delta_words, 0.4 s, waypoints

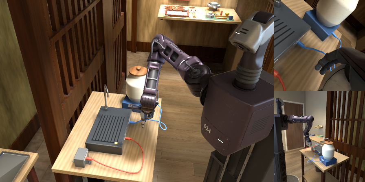R 50 832 928, -9 98 -16, 14 17 97, 40, tips 12 13 104, 20 66 105, 6 66 105, -9 34 55, -18 33 50. Base. Camera 980, 1 57 82, 100 -2 0

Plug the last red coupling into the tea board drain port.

done
